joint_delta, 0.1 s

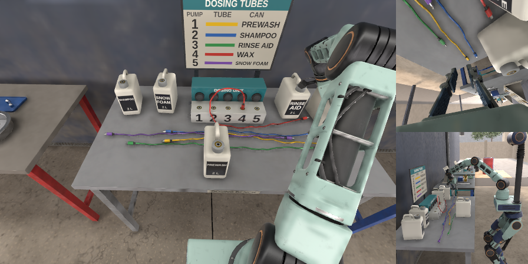R joints 27 49 8 69 -47 67 -74, 556 -398 946, -16 -57 -80, 96 -28 1, 30. Torso joints 316. Base. Camera -2 137 1450, 66 2 -75, 3 -100 0

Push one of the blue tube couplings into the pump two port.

R533488505552463398441500
